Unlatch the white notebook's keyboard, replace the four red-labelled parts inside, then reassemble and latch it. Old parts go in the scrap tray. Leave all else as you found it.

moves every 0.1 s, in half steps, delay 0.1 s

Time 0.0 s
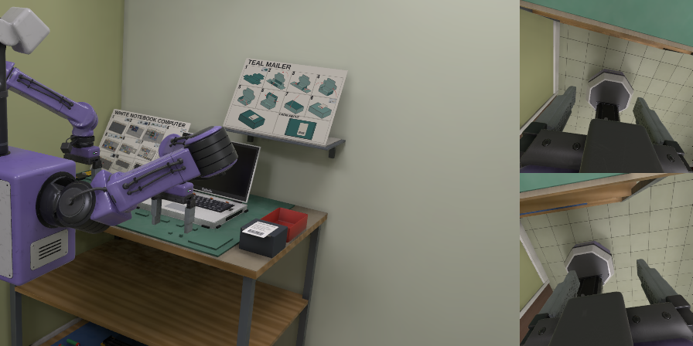C515 R447634586500600500592500460094e476559510 L370626633500600500592500460094e301537600

hold
B504500505
B514500519
B526501537
R499504511 L499504508 B537502552
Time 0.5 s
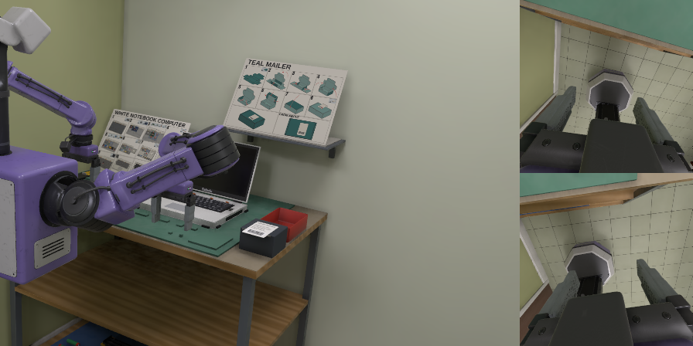C515 R446633592500600501593500463094e477559514 L367625635500600501593500463094e300536601

B545502562
B548503565
L497500501 B546503564
B540502555
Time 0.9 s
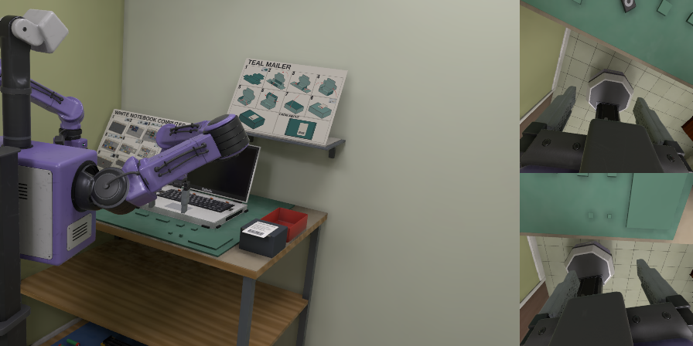C515 R435634632500600500599500483094e481559565 L348626658500600500599500483094e289536609

B531501540
B518501524
B509500505
R502496490 L503496493 B512500485
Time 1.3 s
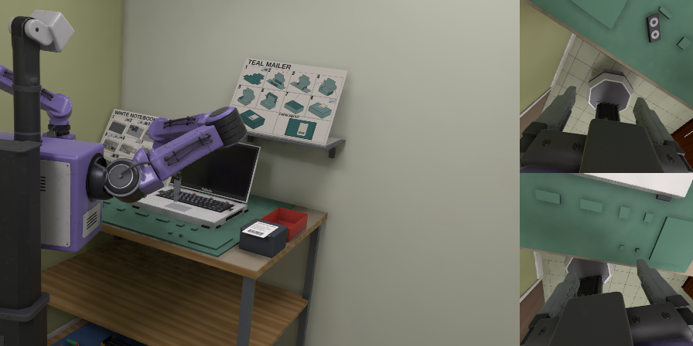C515 R428634648500600499600500492094e480559583 L340626667500600499600500492094e285536612

B524500468
R505502504 L506504505 B537499453
R506506511 L507508514 B547498440
B553497432
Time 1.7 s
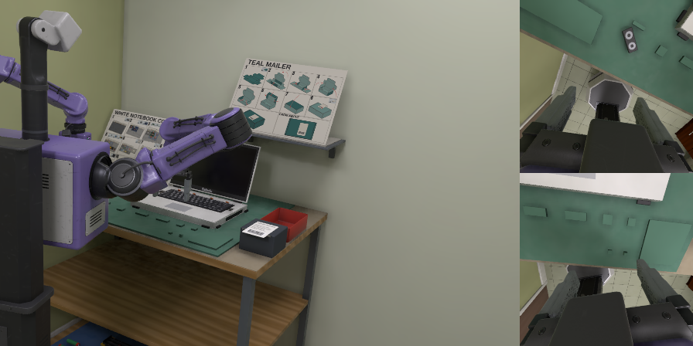C515 R439633650500600500598500481094e483559582 L354626678500600500598500481094e291536627

B554497431
B552497435
B545497443
B536498455
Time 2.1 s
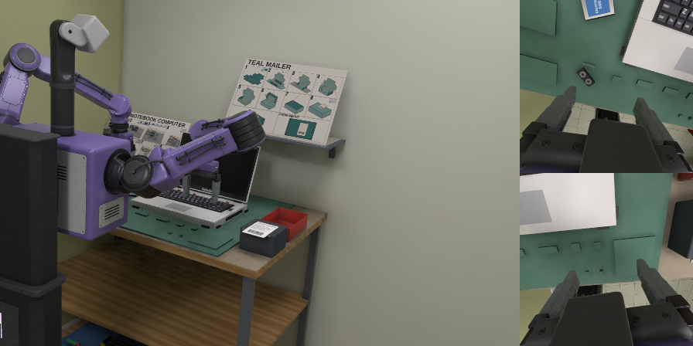C515 R462634654500600500593500462094e491559579 L384626699500600500593500462094e313537661

B523499473
R495498496 L495496496 B510499490
R493496497 L492496494
hold
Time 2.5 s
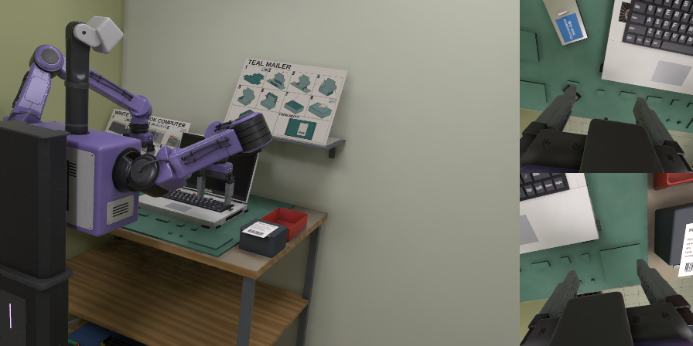C515 R471634655500600500590500456094e495559577 L396626705499600500590500456094e325537676

hold
hold
hold
hold
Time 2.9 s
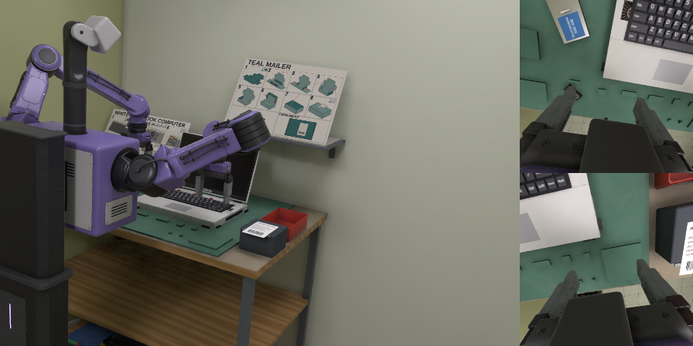C515 R470634655500600500590500456094e495559577 L395626705500600500590500456094e324536675

hold
B500500498
B500500488
B500500471
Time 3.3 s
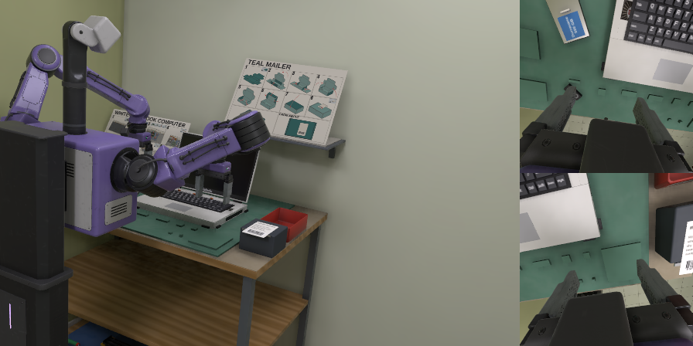C515 R470633654500600500589500455094e495559576 L396626705500600500589500455094e325536676

L503500499 B500500454
R502500495 B500500442
L503498497 B500500438
B500500442
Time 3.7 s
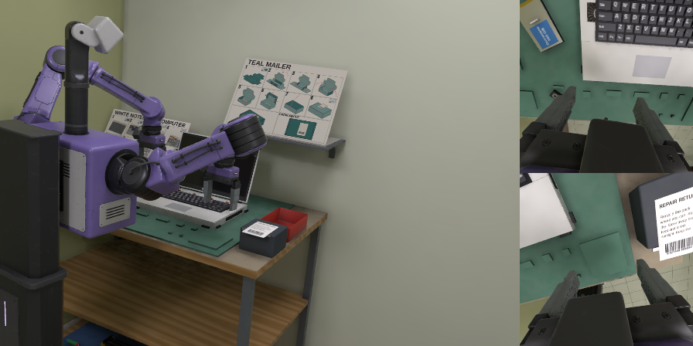C515 R478634640500600500582500443094e492559562 L411626700500600500582500443094e335537680

L500500500 B500500454
B500500471
hold
R498500504 L497500503
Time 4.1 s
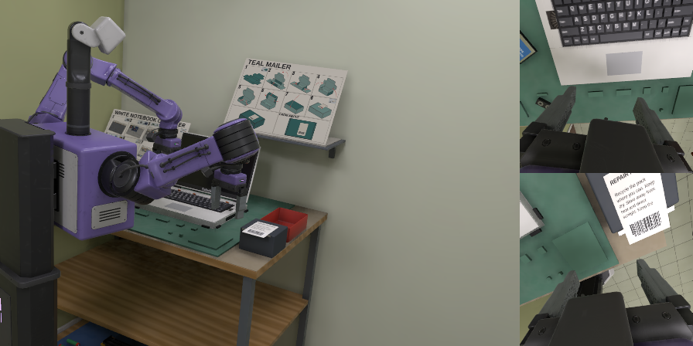C515 R484634626500600500575500434094e487559544 L425626694500600500575500434094e349537684

hold
hold
hold
hold
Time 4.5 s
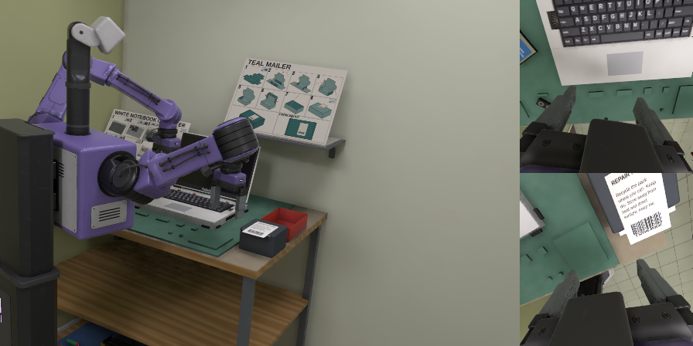C515 R483634627500600500575500434094e487559545 L424626694500600500575500434094e348537684

L499480513503498497500
L498456528509496495460
L500424548515494491460
L499400561520494489460
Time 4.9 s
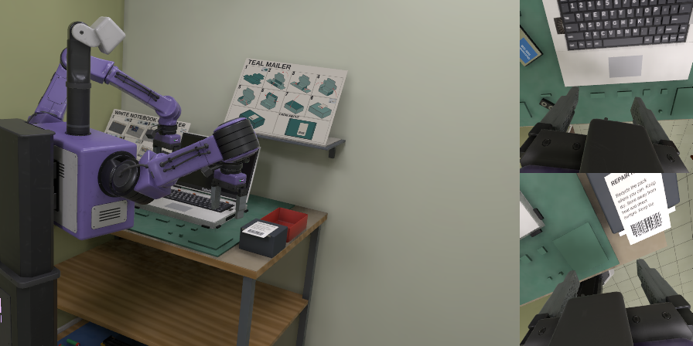C515 R483634627500600500575500434094e487559545 L424622697502600503576501435070e346536683

L499386570523492488460e462480476
L499382574524492487460e465484480
L500382577524490487484e473488481
L503386580524490487500e484490482
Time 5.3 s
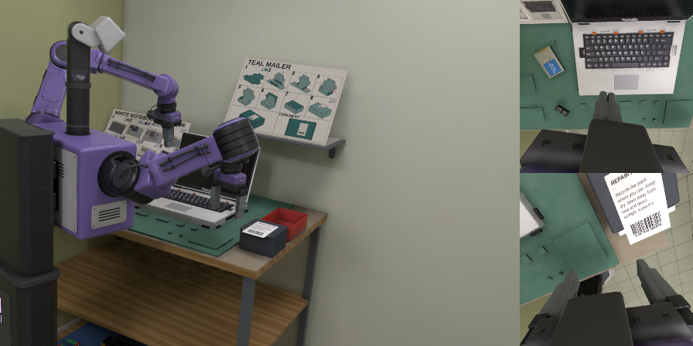C515 R483634627500600500575500434094e487559545 L424599712510598518580503440000e339532678

L515400593526490486500e502496490
L531420606529490485500e520502500
L548458616530490483500e540512514
L563492621528490482500e555520525
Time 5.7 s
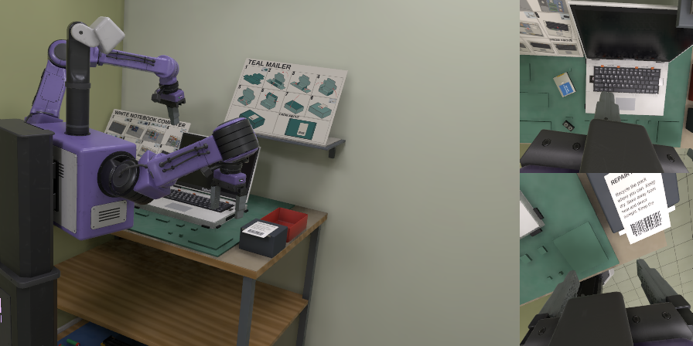C515 R483634626500600500575500434094e487559545 L427584727516593533583505445000e339531677

L571522620526492481500e565530532
L574536617525492483500e570538534
L575542615524494482500
L576542614524494482500
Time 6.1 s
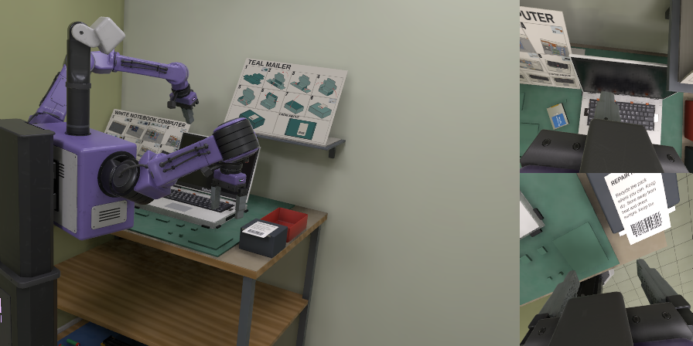C515 R483634627500600500575500434094e487559545 L441588750524584549587504451000e353538684

L576542614524494482500
L576542609524494482500
L564536591522494486500
L550528569517496488500
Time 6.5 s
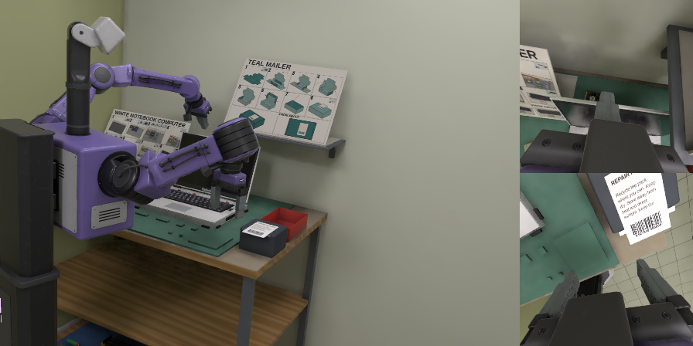C515 R483634627500600500575500434094e487559545 L454595770529575560589501455000e368550690

L528516539
L512508517506500496500
hold
hold
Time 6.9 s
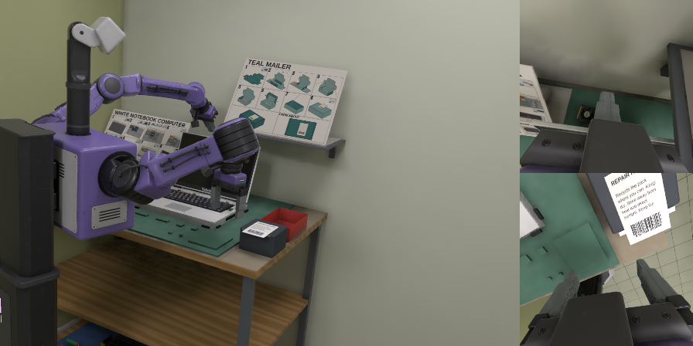C515 R483634627500600500575500434094e487559545 L457597775531571563590501456000e372555691

hold
L502500501
hold
L499508497
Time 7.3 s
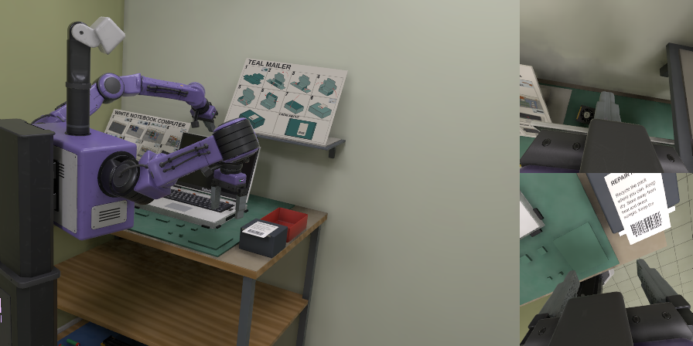C515 R483634627500600500575500434094e487559545 L457597775531571564590501456000e372555691

L496524494
L495536487499498497500e489490499
L490542478
L483528464
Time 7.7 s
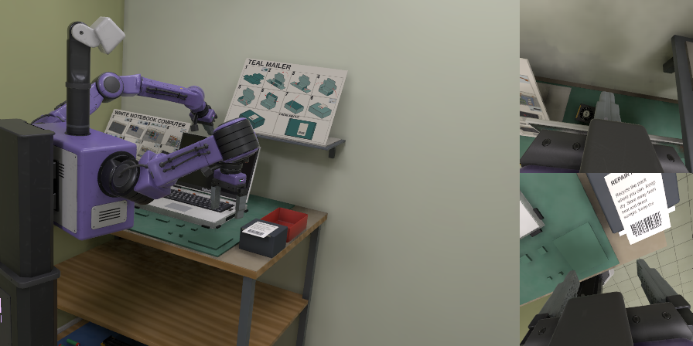C515 R483634627500600500575500434094e487559545 L457602773531571564590499456000e370553691

L474504446
L465484431
L461478421
L459480417
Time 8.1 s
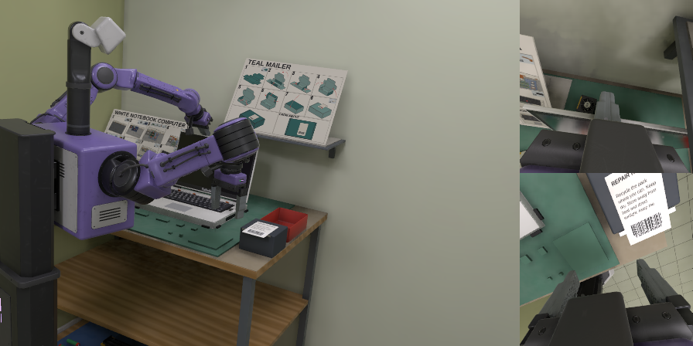C515 R483634627500600500575500434094e487559545 L452601762532570564590499456000e365543683

L459486417e459446446
L460492418e460452447
L460498418
L460504418
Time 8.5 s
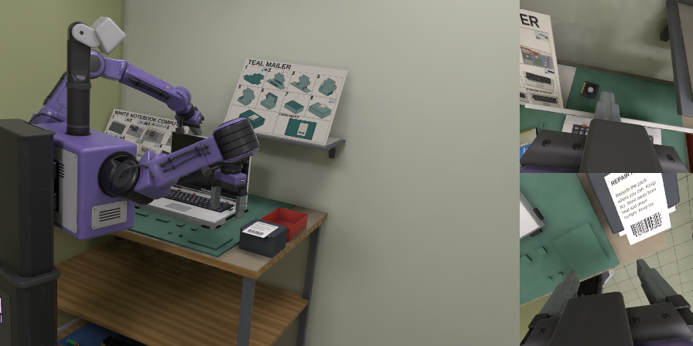C515 R483634627500600500575500434094e487559545 L444600748532570564590499456000e358533673

L460510418
L462516419
L461522421
L462530423e484480440
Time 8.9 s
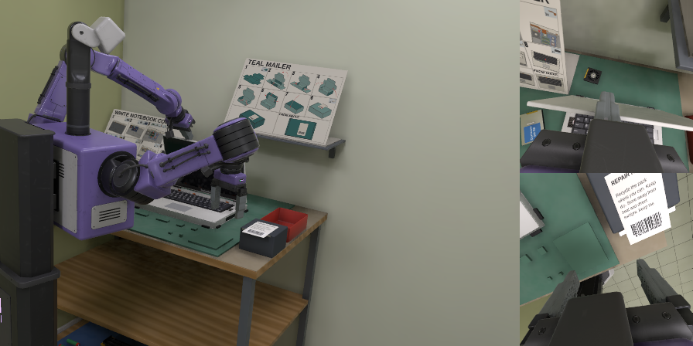C515 R483634627500600500575500434094e487559545 L438602734532570564590499456000e354528661

L463536426e480484458
L465542427e469490490
L468548430e466494513
L470552436e471498520
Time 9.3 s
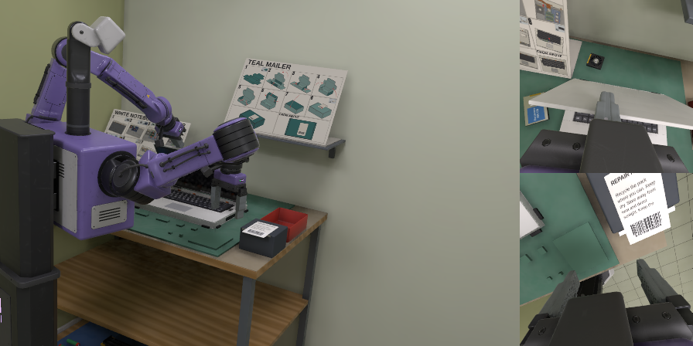C515 R483634627500600500575500434094e487559545 L432608722531570564590500457000e351526655

L473554444e487500514
L476552452e501500503
L481550460e508502501
L484544467e507504510
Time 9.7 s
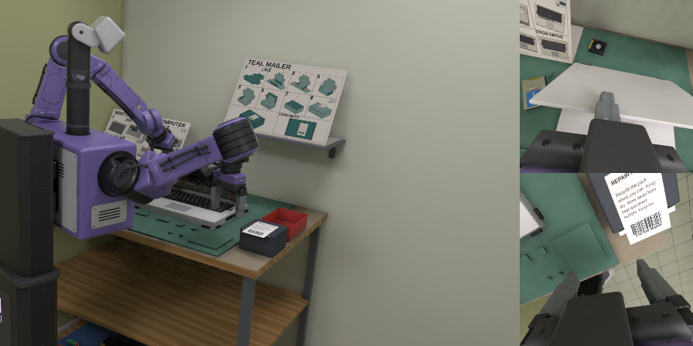C515 R483634627500600500575500434094e487559545 L427617713531570564590499457000e348525657

L486540472e503506521
L490524478e495504526
L492502483e483502523
L491478485e465500524
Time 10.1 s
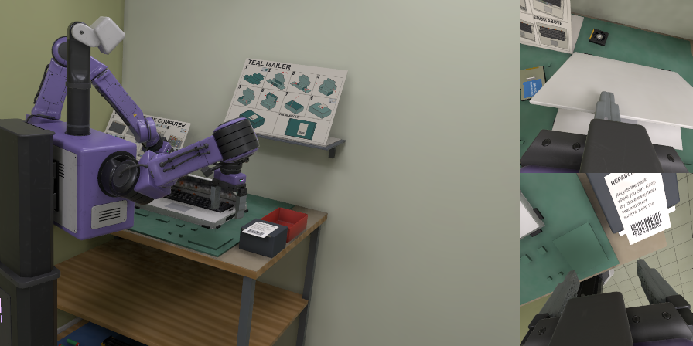C515 R483634627500600500575500434094e487559545 L425623708531570564590499457000e348526660

L490460482e451498521
L492454483e449498521
L493460486e457502522
L495472491e469504519
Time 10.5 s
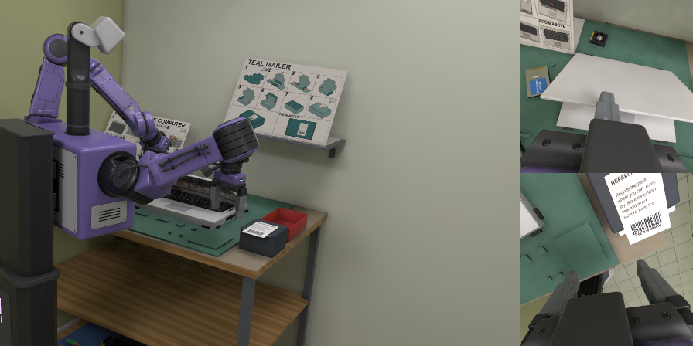C515 R483634627500600500575500434094e487559545 L423616705531570564590499456000e340526664

hold
hold
hold
hold
B500500497
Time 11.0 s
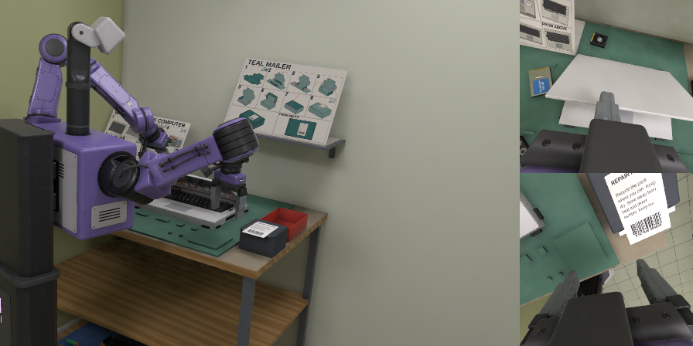C515 R483634627500600500575500434094e487559545 L423614704531571564590499456000e338526666

B500500487
B500500472
R501500498 B500500458
R502500496 L503498497 B500500446
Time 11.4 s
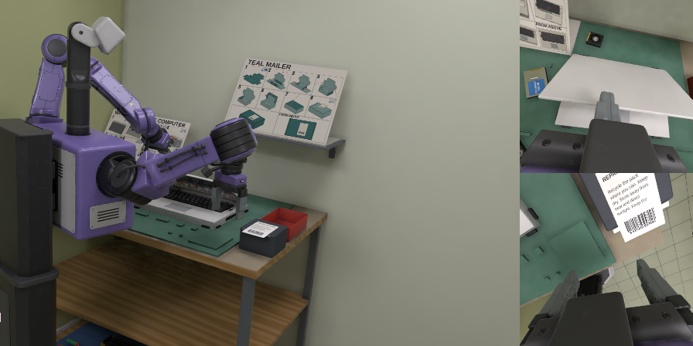C515 R484634623500600500573500431094e486559541 L427614702534571562588499453000e341526667

B500500436
R499500497 L502500496500502500500 B500500429
R499500497 L501500498 B500500426
B500500426
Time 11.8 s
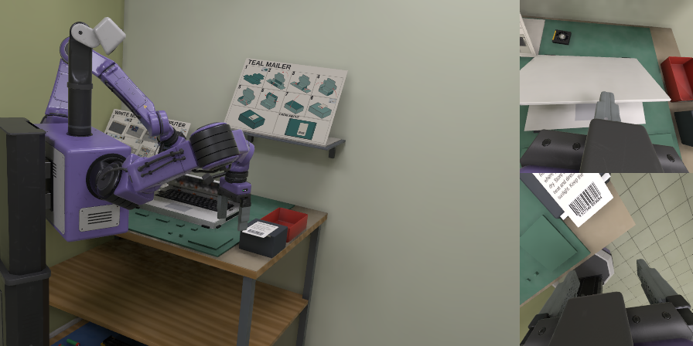C515 R489634601500600500559500419094e475559520 L447614690544571555578499438000e355526671

B500500428
B500500433
B500500441
B500500452
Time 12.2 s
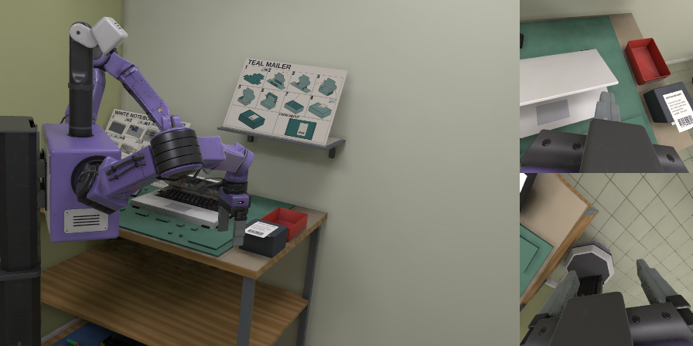C515 R488634572500600500539500408094e453559495 L468614668556571543561499421000e376526672

B500500464
R501500503 L498500504 B500500478
R500500504
L498500504500498500500
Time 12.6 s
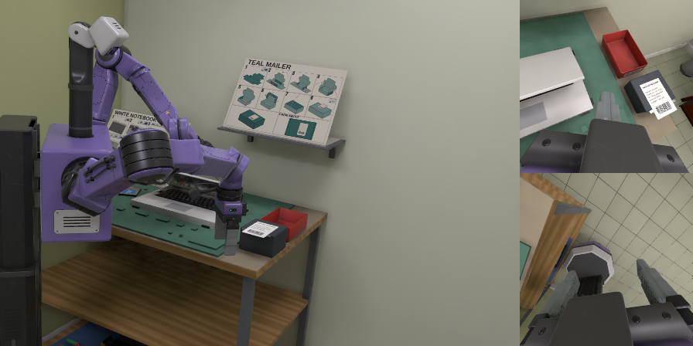C515 R486634561500600500530500405094e446559490 L475614659560571537553500415000e382526671

R500498504
hold
hold
hold
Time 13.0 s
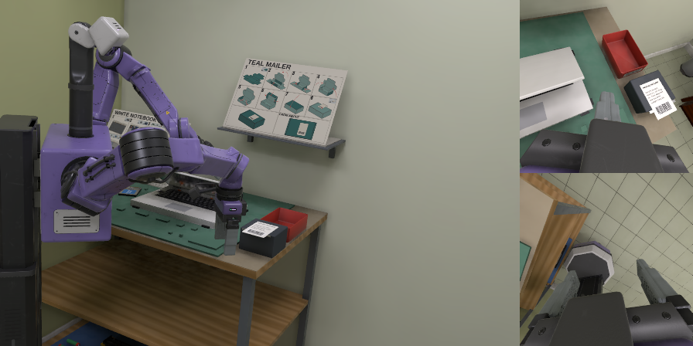C515 R486634562500600500530500405094e447559490 L475614659560571538554499416000e382526671

hold
L492500523494492499500e493504525
L483500547485484500500e481512555
L470502581474470499500e465530601
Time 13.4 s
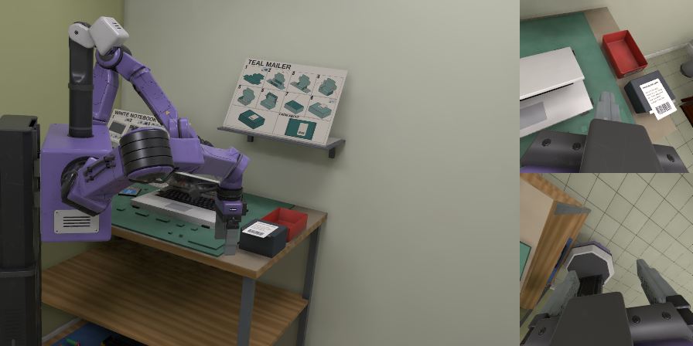C515 R486634562500600500530500405094e447559490 L475614660559571538555499417000e381526672

L459504604465462499540e449554635
L453506622461456500540e437582658
L452506625458454501540e430612664
L454510626458452501537e429640652
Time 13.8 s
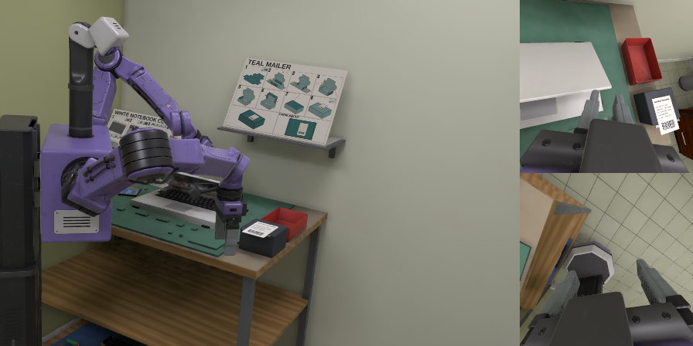C515 R486634562500600500530500405094e447559490 L468614676552578535571484431040e373535693

L456516625458452501500e432658630
L461526625463448503500e443650597
L463534624467446505500e459634567
L468544624473442507500e475616546
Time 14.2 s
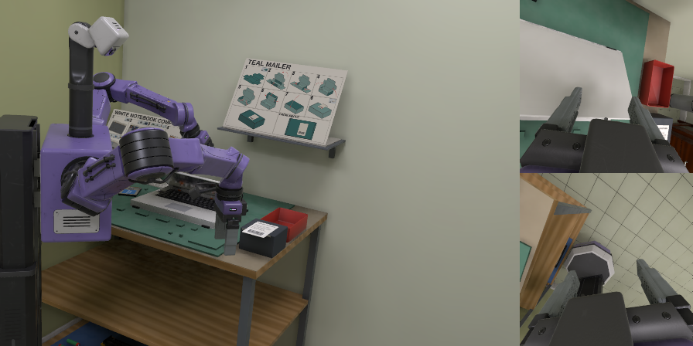C515 R486634562500600500530500405094e447559490 L461616699543586528587470461077e361561718

L470550623476442509500e488602532
L473558622478442510500e497584521
L475560623480442511500e500564513
L476560621480440511500e503540508
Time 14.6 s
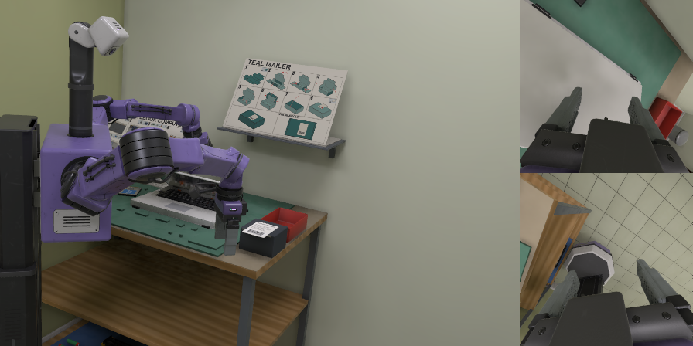C515 R486634562500600500530500405094e447559490 L455626723527593524596471503077e357583725

L476560621479440508500e507514503
L477560619479442508500e513498501
L477558617479442508500
L477558617478444510500
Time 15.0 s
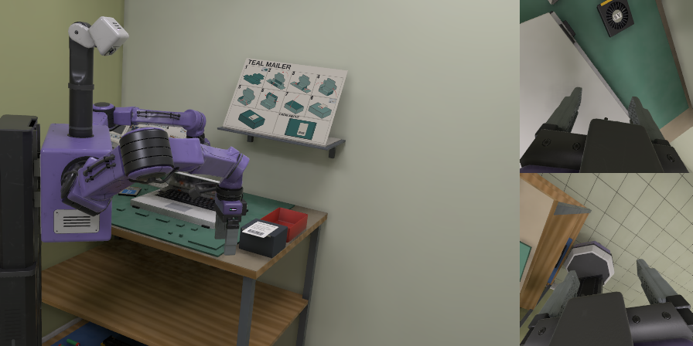C515 R486634562500600500530500405094e447559490 L451638744514597518589480540077e360584726

L479558618479442508500
L479558618479442508500
L481554614481444509500
L485544596484454506500
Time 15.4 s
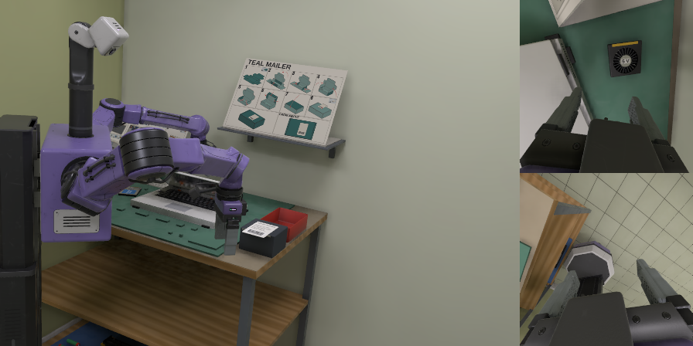C515 R486634562500600500530500405094e447559490 L446649764503600507570493571077e372580725

L491532573489464504500
L496518542
L501506518498490499500
hold
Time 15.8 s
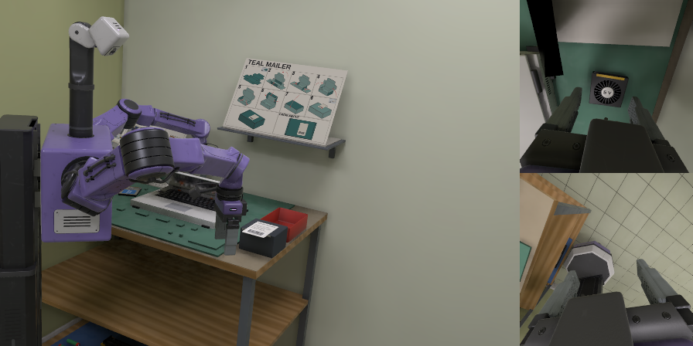C515 R486634562500600500530500405094e447559490 L444654776499600500555500583077e381581724

hold
hold
hold
hold
L501510498
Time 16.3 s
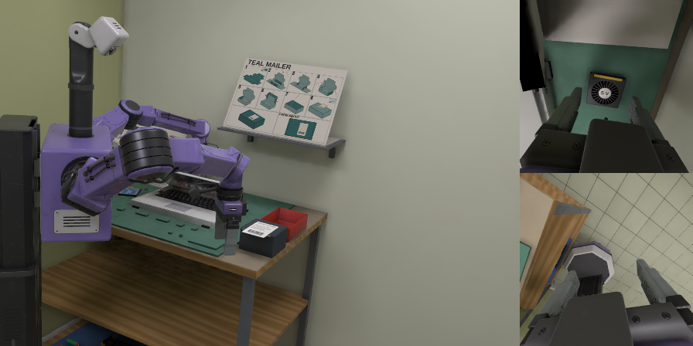C515 R486634562500600500530500405094e447559490 L445654776500600500554500584077e381581724

L499522497502502501500
L499532497
L501536498
L500532500
